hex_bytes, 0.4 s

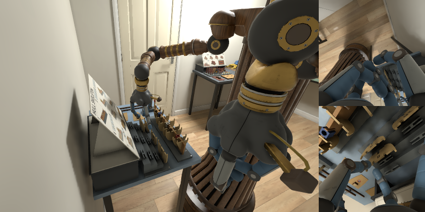R -93 515 805, -4 100 9, -91 0 -42, 11, tips 0 -15 179, 146 0 158, 0 15 178, -143 0 160. L 161 288 213, 1 100 0, -73 1 -68, 5, tips 0 18 167, -25 0 113, -1 -7 177, 15 0 151. Base. Camera 645, 2 49 87, 100 -4 0

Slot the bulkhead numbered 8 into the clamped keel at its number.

7BD8278967FF7FB85BF08800800800800800800800800800800800800800800800800800800FAD8007E67ED800800800800800800800800800800800800
